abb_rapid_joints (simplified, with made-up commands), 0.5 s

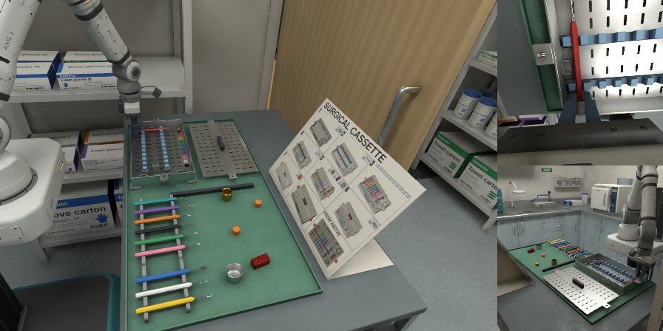R joints -45 32 121 0 27 44, 378 315 29, 0 0 -100, 1 -100 0, 14. Torso joints 533. Base. Camera 436 -720 640, 29 75 -60, 95 -29 10
MoveAbsJ [-44.7,31.7,120.8,0.1,27.3,43.9], v10, fine, tool0;
g_MoveTo 13.5;
Set_torso [532.6];
Set_base [0.0,0.0,0.0];

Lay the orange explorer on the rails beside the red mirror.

MoveAbsJ [-40.5,22.7,124.0,0.2,33.0,39.7], v150, fine, tool0;
